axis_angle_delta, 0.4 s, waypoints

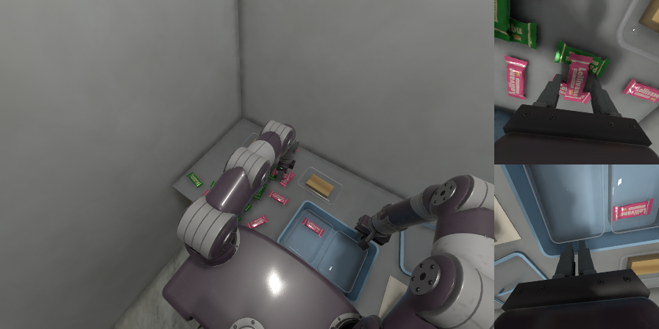R 421 -189 131, 0 0 -100, 5 100 0, 12. L 555 219 43, 0 0 -100, 98 19 1, 56. Base. Camera 2 42 936, 45 33 -83, 58 -81 0

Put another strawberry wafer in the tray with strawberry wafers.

right position: 0.0 0.0 0.0
left position: -0.1 0.1 -1.0; rotation: 0.05 -0.98 0.17 0.1
base: 0.0 0.0 0.0
